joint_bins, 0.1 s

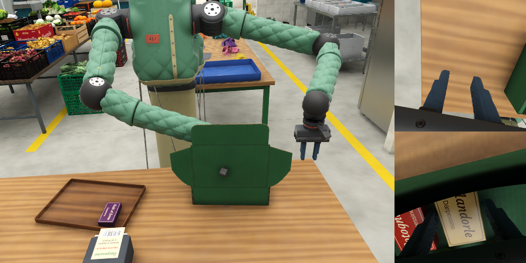R joints 75 0 -106 77 -105 71 -91, 717 259 24, 5 0 -100, -11 -99 0, 66. L joints 49 71 -60 102 75 -83 22, 702 551 146, 0 0 -100, -10 -99 0, 32. Torso joints 804. Base. Camera 1619 162 778, -88 -1 -48, 2 100 -6

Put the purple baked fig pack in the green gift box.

132 130 131 133 130 132 130 153 128 128 128 128 128 128 128 74 128 128 128 128
